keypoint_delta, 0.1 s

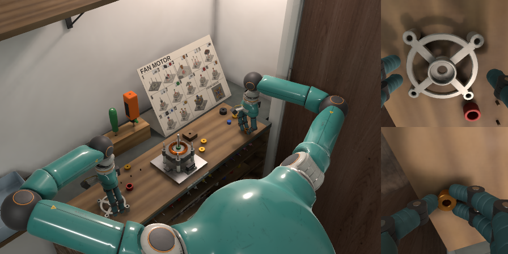R 221 1009 1198, -1 100 3, -44 -3 90, 12, tips 0 -15 145, 12 13 146, -12 16 146. L -270 993 821, 0 100 0, -51 0 86, 94, tips 0 56 145, 12 -55 147, -12 -55 147. Base. Camera 1046, -1 64 77, 100 1 0

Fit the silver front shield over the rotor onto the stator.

R500500500495500511506500489t500509497i500495498m500492498 L500510500505499491495499509t500495500i500504500m500504500 B500500500
